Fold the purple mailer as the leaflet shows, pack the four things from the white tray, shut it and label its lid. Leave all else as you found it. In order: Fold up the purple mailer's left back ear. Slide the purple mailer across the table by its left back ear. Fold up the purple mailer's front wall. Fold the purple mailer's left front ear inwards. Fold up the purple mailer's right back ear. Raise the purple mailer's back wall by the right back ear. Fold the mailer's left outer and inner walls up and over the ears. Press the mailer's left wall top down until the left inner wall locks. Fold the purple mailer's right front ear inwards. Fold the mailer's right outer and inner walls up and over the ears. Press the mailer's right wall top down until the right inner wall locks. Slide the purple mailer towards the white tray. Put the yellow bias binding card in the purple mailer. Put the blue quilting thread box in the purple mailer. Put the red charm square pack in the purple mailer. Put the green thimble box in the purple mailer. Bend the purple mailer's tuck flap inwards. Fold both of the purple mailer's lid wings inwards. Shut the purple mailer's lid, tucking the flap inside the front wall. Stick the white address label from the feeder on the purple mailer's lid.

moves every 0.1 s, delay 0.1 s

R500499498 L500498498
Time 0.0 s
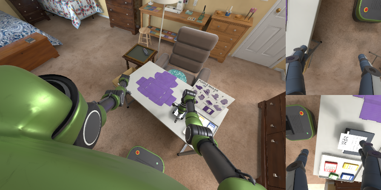C557 R581721341500600500543500590126t500425646i512574647m488574647e570636277 L454731390500600500457500410126t500575645i512426647m488426647e459633330

Lt500502499i500498499m500498499
Lt500510495i500490495m500490495
Lt500520488i500480489m500480489
Lt500524484i500476485m500476485
Lt500519486i500480486m500480486
Li500489491m500489491
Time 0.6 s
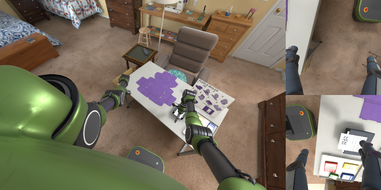C557 R581721341500600500543500590126t500425646i512574647m488574647e570636277 L454731390500600500457500410126t500596633i512405635m488405635e459633330

hold
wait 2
Rt500498499i500503499m500503499
Rt500490495i500510495m500510495
Rt500480488i500520488m500520488
Rt500476483i500524484m500524484
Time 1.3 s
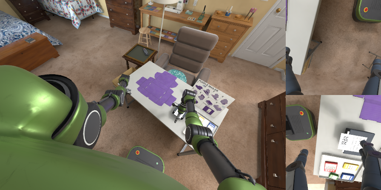C557 R581721341500600500543500590126t500422644i512577646m488577646e570636277 L454731390500600500457500410126t500603627i512398629m488398629e459633330

Rt500481486i500520486m500520486
Rt500489491
hold
hold
R499500500502499501500t500501500i500499500m500499500 L504498499501502499500t500499501i500501501m500501501
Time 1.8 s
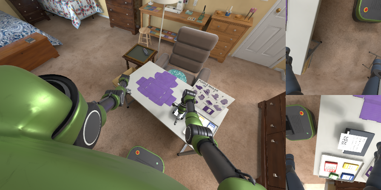C557 R581721341500600500543500590126t500397627i512602629m488602629e570636277 L454731390500600500457500410126t500603627i512398629m488398629e459633330

R494502508509491504500t500510507i500490506m500490506 L521496504503511494500t500490506i500511506m500511506
R488504516517482507500t500513509i500487508m500487508 L541493508505521487500t500487509i500513509m500513509
R482505521523475508500t500513509i500487508m500487508 L556490510506530483500i500513508m500513508
R480503522525472508500t500511508i500488508m500488508 L563487507507534482500t500490507i500511508m500511508
R478500520526470508500t500512508i500488508m500488508 L564484504507536482500t500487509i500512508m500512508
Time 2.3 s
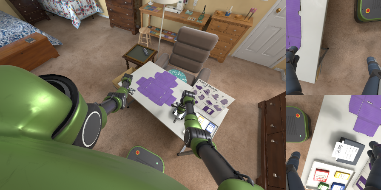C557 R576722347492598517526486596126t500411636i512589637m488589637e569638274 L467729393514599503438511422126t500591635i512411637m488411637e462635327

R478497518525468507500t500512507i500489507m500489507 L563482499507537482500t500487508i500513508m500513508
R477494514525467505500t500512506i500489506m500489506 L560480495507538483500t500486507i500514506m500514506
R477492511524467503500t500511504i500489504m500489504 L558479491507539485500t500486503i500514503m500514503
R477490508524466502500t500510502i500489502m500489502 L555477486507539486500t500489501i500511501m500511501
R478489505523466501500t500513501i500488501m500488501 L552476483508539487500t500488500i500512500m500512500
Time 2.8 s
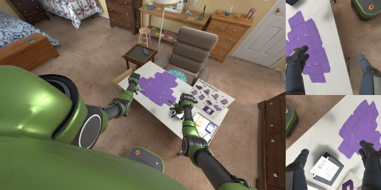C557 R567721355471587540486455588126t500428646i512572646m488572646e566644266 L492722393537593498413534465122t500571646i512431647m488431647e468641319

R479488501522465499500t500511500i500488500m500488500 L549476479508539489500t500488500i500512500m500512500
R480487497522465497500t500510500i500489500m500489500 L546475477508539490500t500488500i500512500m500512500
R480486495521465496500t500510499i500489499m500489499 L542474474508540491500t500488500i500512500m500512500
R481486492521465494500t500510500i500489500m500489500 L537475473508538492500t500488500i500512500m500512500
R483486490520465492500t500510500i500488500m500488500 L526481479506528494500t500488500i500512500m500512500
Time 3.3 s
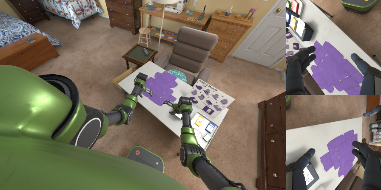C557 R558716356451574545449433554092t500445646i512554647m488554647e563649256 L512712385546588485414548519087t500553646i512449647m488449647e472646309

R486487488518467491500t500511500i500488500m500488500 Lt500488500i500511500m500511500
R490490490513476493500t500511500i500488500m500488500 Lt500494500i500505500m500505500
Rt500511499i500488500m500488500 Li500502500m500502500
R498498497t500511500i500488500m500488500 Lt500494500i500504500m500504500
Rt500512500i500488500m500488500 Lt500486498i500511499m500511499
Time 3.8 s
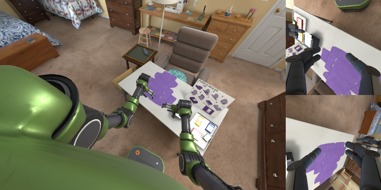C557 R553712352442571540430432520059t500461646i512537647m488537647e561652248 L517708381546587479421550536065t500541646i512459647m488459647e472648305

Rt500512500i500488500m500488500 Lt500496500i500503500m500503500
Rt500512500i500488500m500488500 Lt500503500i500499500m500499500
Rt500513500i500488500m500488500
Rt500507500i500496500m500496500
R500499498t500507497i500494498m500494498 L500498498t500502500
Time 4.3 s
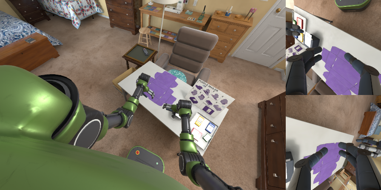C557 R553712352442571540429432519027t500477646i512521647m488521647e561652248 L517708380546587479421550536057t500537645i512463646m488463646e472648305

Rt500504500i500496500m500496500
R500499498t500506498i500495499m500495499
Rt500513495i500490497m500490497
Rt500501501i500499501m500499501
Rt500502500i500497500m500497500
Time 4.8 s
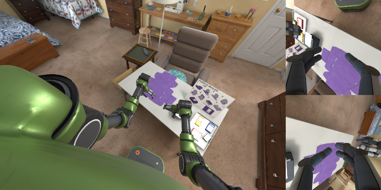C557 R553712352442571540429432519004t500490642i512511645m488511645e561652247 L517708380546587479421550536059t500539645i512462646m488462646e472648305

Rt500493503i500504502m500504502
Rt500496502i500502501m500502501 B501502499
B505507497
R499499499 B510514494
B516521491
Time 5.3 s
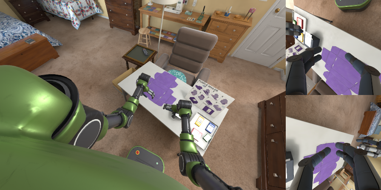C557 R553711353442571540430431519012t500485646i512514647m488514647e560652248 L516708381546587480421550536059t500539645i512462646m488462646e472648306

R498500502500500500500 B521528488
B526535485
R498500501 B530540482
B534544480
B537548479
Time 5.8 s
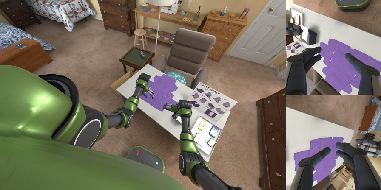C557 R553711352442571540430431519012t500484646i512514647m488514647e561652248 L517708381546587480421550536059t500539645i512462646m488462646e472647306

B540552477
L499500499 B541554476
B542555475
B542555476
B542555476
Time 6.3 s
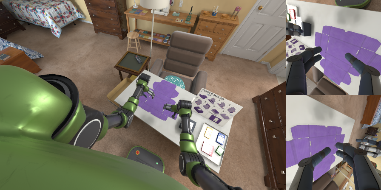C557 R553711352442571540430431519012t500484646i512514647m488514647e561652247 L517708380546587479421550536059t500539645i512462646m488462646e472648305

B540553477
B538550478
B535546479
B531541481
B527536484
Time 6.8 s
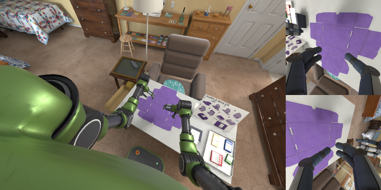C557 R553712351442571540430432519012t500484646i512514647m488514647e563652244 L517708380546586479421550536059t500539645i512462646m488462646e474648301

B523531487
B518524489
B513517492
B507510496
hold
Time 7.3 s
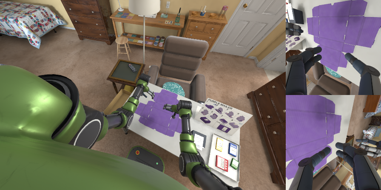C557 R553712351442571540430432519012t500484646i512514647m488514647e562653245 L517708379546586479421550536059t500539645i512462646m488462646e473648303

hold
hold
R500503499e500502504 L500502499e501502503
R499510501e500509503 L499510501e501508503
R499519501e500517502 L499519501e501517502
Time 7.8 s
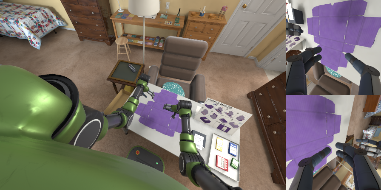C557 R553711352442571540430431519012t500484646i512514647m488514647e560653248 L516708380546587480421550536059t500539645i512462646m488462646e472648306

R500527500e500523502 L499527500e501523502
R500530499e500526502 L500530499e501526502
R500531498e500527502 L500531498e501527502
R500528498e500527502 L501528498e501527502
R500527499e500527502 L500527499e501527502
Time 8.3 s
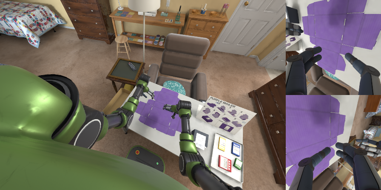C557 R553713352442571540430431519012t500484646i512514647m488514647e561651247 L516710380546587479421550536059t500539645i512462646m488462646e472647305

R500527499e500527502 L500527499e501527502
R500527499e500527502 L500527499e501527502
R500526499e500527502 L500526499e501527501
R500522499e500527501 L500522499e501527501
R500515499e500522501 L500515499e501522501
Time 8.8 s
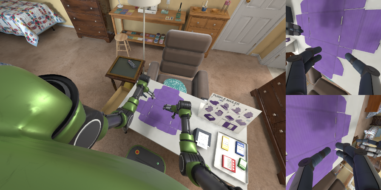C557 R553713352442571540430431519012t500484646i512514647m488514647e561652247 L517710380546587479421550536059t500539645i512462646m488462646e472648305

hold
hold
hold
hold
R502516501 L503512510
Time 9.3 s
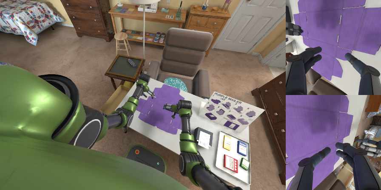C557 R553711352442571540430431519012t500484646i512514647m488514647e561652247 L517708380546587480421550536059t500539645i512462646m488462646e472648305

R504532503 L506524522
R504546503500501500500 L507535531
R503550503 L507537532500501500500
R501544500 L504527522
R501534499 L502514511
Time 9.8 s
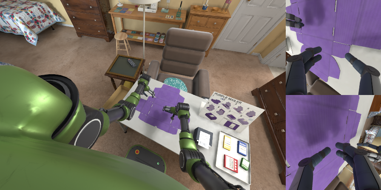C557 R554726353442571540430431519012t500484646i512514647m488514647e561651251 L519719390546586478422551536060t500539645i512462646m488462646e476642315

R500524498
R500517497
R500511498t500499500
R499508498
Rt500493503
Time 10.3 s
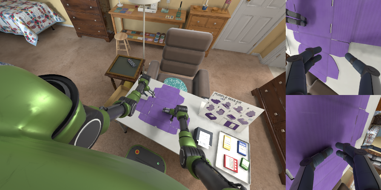C557 R555733354442570541430431519006t500491643i512514647m488514647e562650255 L519721392546586479422550537060t500539645i512462646m488462646e477639320

Rt500490504 L500500500
Rt500488505
Rt500486505
Rt500484506
Rt500483506
Rt500482506 L499500501
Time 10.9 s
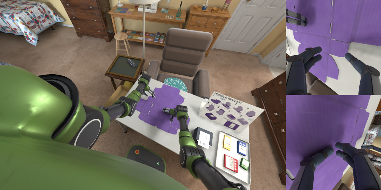C557 R555734354442571541430432519005t500492643i512514647m488514647e562650255 L519721392546586479422550537060t500539645i512462646m488462646e478638320

Rt500481506
Rt500480506
Rt500479506 L500500500
Rt500477506
Rt500476506
Rt500475506
Rt500475506 L500505500500500501500
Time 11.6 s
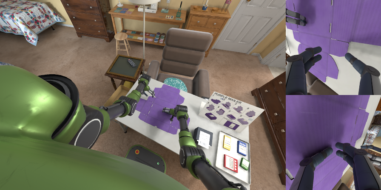C557 R555733354442571541430432519007t500490644i512514647m488514647e562650255 L519722393546586479422550537060t500539645i512462646m488462646e478638321

Rt500474506 L500515500
Rt500473506 L500522500501500502500
Rt500472506 L501524500501500503500
L503519499
Rt500471506 L506514497501500502500
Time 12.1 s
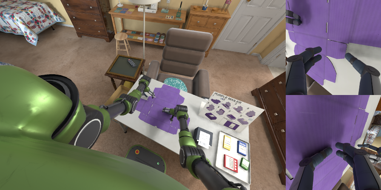C557 R555733354442571541430432519008t500489644i512514647m488514647e562650255 L519727393544587479421549537060t500539645i512462646m488462646e480635324

Rt500470506 L509508495
L510505495
Rt500469506 L510502494501500501500
Rt500469506 L508499495501500504500
Rt500468506 L508496495502500506500t500501501
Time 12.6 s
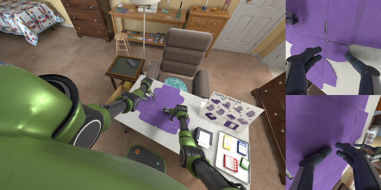C557 R555733355442571541430432519009t500487645i512514647m488514647e563650256 L522730392542589481420546538059t500539645i512462646m488462646e482634326

L508494495503500508500
Rt500468505 L508491496504500510500
Rt500467505 L509489496505500511500t500496500
L510487495505500511500
Rt500467505 L512487494505500511500t500494500
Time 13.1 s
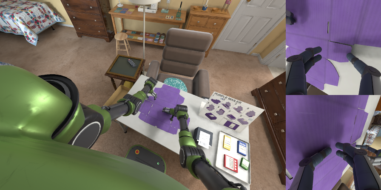C557 R555732354442571541430432519010t500487645i512514647m488514647e563650255 L524728391533593484416536539064t500543646i512462646m488462646e485636322

Rt500466505 L513487494505500510500t500492499
L514486493505500510500
L514486493504500507500t500490499
Rt500465505 L513485493502500504500t500489499
L507486497500500500500t500489499
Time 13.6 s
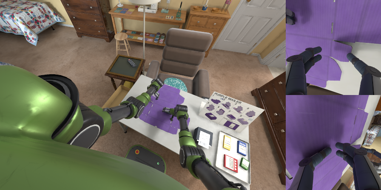C557 R555732355442571541430432519010t500487645i512514647m488514647e563650256 L528722389517598492411519542064t500544645i512462646m488462646e490637318

L495488502498500496500t500488499
L482497508495500490500t500490500
L471509514491500483500t500495500
L468521515489500477500t500504501
L475528513488500475500t500507500
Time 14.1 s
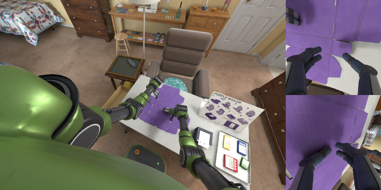C557 R554732355442570541430431519010t500487645i512514647m488514647e562650256 L525719390524596489413527541052t500532645i512462646m488462646e486638318

L487527506490500477500t500507500
L502518500493500484500t500504500
L512507494495500489500
L518496492497500493500
L519489491499499497500
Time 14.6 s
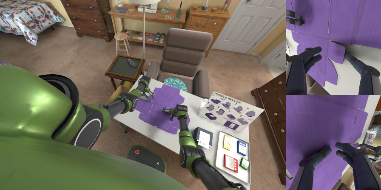C557 R555732354442571541430431519010t500487645i512514647m488514647e563650255 L522728392549584476424555536060t500539645i512462646m488462646e480634326

L519484491501499502500
L520482491503500506500
L521482490504500508500
L523485489504500508500
L524488489503500507500
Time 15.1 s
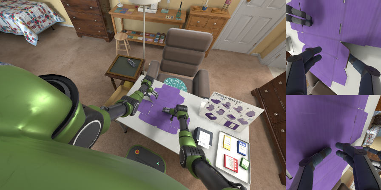C557 R555732355442571541430431519010t500487645i512514647m488514647e563650256 L529722388548585478423553536061t500540645i512462646m488462646e482638321

L525491489502500506500t500498500
L526494488
L526497488
L525502488
L524506489
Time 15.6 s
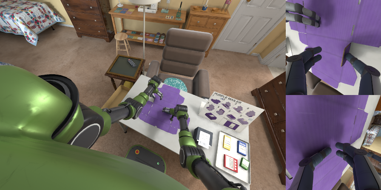C557 R555732355442571541430431519010t500487645i512514647m488514647e563650256 L539718384541589481419546537060t500540645i512462646m488462646e487638317

L522509490499500499500
L520511491499500498500
L517513493499500497500
L514514493499500497500
L511514495499500497500
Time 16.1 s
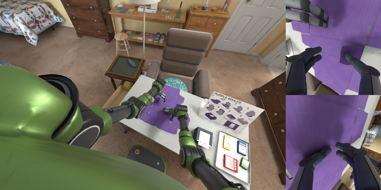C557 R555732355442571541430431519010t500487645i512514647m488514647e563650256 L547722380542588480420547537060t500539645i512462646m488462646e491636318

L508512496499500497500
L505510498
L503508498t500499501
hold
hold
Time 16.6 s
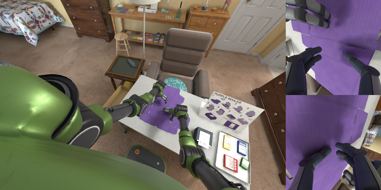C557 R555732355442571541430431519010t500487645i512514647m488514647e563650256 L550726378545587479422550537059t500538645i512462646m488462646e494633320

hold
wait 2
Lt500501499
L501502501
hold
hold
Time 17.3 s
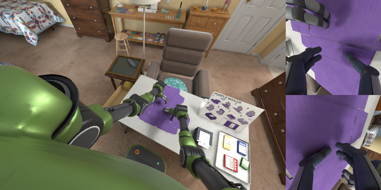C557 R555732355442571541430431519010t500487645i512514647m488514647e563650256 L551727378545587479422550537059t500538645i512462646m488462646e494633320

Lt500501500
hold
Lt500502500
hold
L498497501500500502500t500495500i500505500m500505500
L494491503502500504500t500495500
L489486505503500507500i500505500m500505500
